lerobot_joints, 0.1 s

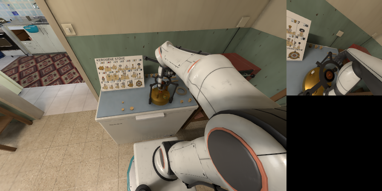R joints 3 -13 121 -42 51 35, 540 -77 241, 0 0 -100, 81 -58 0, 116, tips 21 -2 176, 34 135 178, 9 135 178, -14 61 79, -31 59 72. Torso joints 495. Base. Head -8 50. Camera 17 145 708, 64 -9 -77, -14 -99 0
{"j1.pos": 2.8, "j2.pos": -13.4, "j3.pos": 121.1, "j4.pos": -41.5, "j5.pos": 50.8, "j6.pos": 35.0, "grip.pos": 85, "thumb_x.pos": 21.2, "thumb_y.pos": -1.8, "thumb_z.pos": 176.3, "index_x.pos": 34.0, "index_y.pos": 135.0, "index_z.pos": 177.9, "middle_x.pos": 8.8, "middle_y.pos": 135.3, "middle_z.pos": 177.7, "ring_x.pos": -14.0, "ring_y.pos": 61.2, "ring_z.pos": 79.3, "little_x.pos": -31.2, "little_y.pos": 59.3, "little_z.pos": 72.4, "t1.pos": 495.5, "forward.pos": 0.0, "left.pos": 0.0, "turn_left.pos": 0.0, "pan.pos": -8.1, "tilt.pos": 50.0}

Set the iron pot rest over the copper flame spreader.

{"j1.pos": 2.7, "j2.pos": -13.4, "j3.pos": 121.7, "j4.pos": -41.7, "j5.pos": 50.1, "j6.pos": 35.8, "grip.pos": 74, "thumb_x.pos": 22.1, "thumb_y.pos": 14.9, "thumb_z.pos": 177.6, "index_x.pos": 33.0, "index_y.pos": 126.8, "index_z.pos": 178.8, "middle_x.pos": 8.4, "middle_y.pos": 126.0, "middle_z.pos": 177.6, "ring_x.pos": -14.2, "ring_y.pos": 61.5, "ring_z.pos": 79.0, "little_x.pos": -30.6, "little_y.pos": 59.2, "little_z.pos": 72.5, "t1.pos": 495.6, "forward.pos": 0.1, "left.pos": 0.0, "turn_left.pos": 0.0, "pan.pos": -8.1, "tilt.pos": 49.9}
